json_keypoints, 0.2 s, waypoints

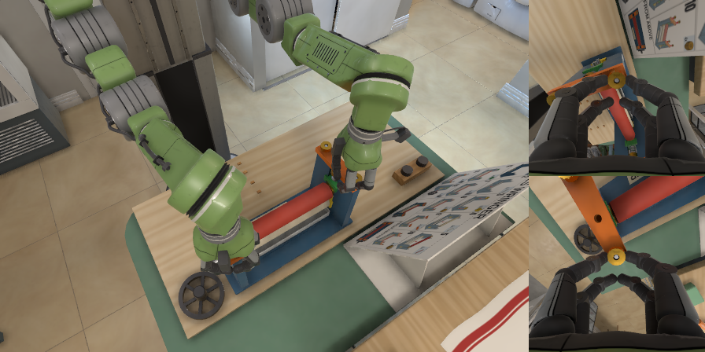R 647 -144 229, 0 0 -100, 43 91 0, 19, tips 18 -18 146, 18 18 147, -18 8 143, -18 -8 143. L 621 146 231, 0 0 -100, 93 -37 0, 21, tips 19 18 147, 18 -19 147, -18 -12 145, -18 12 145. Base. Camera 851 -181 800, -48 26 -83, 51 86 -3
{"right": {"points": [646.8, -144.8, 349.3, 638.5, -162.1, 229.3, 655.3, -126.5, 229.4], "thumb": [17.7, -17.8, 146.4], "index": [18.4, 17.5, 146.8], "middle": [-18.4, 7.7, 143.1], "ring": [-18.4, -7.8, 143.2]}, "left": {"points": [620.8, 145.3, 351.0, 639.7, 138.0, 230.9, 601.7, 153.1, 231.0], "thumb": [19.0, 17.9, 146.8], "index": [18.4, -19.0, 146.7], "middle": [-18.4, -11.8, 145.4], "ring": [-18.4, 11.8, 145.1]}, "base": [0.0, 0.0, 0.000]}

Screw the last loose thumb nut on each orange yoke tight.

{"right": {"points": [642.7, -150.6, 349.2, 632.6, -158.7, 229.2, 651.3, -142.3, 229.1], "thumb": [18.7, -13.8, 145.4], "index": [17.4, 10.5, 144.9], "middle": [-18.4, 12.7, 145.1], "ring": [-18.4, -12.8, 145.2]}, "left": {"points": [613.0, 150.7, 351.3, 621.2, 141.3, 231.3, 604.7, 160.7, 231.4], "thumb": [18.8, 13.9, 145.8], "index": [18.4, -12.3, 145.6], "middle": [-18.4, -11.8, 145.7], "ring": [-18.4, 12.6, 145.5]}}
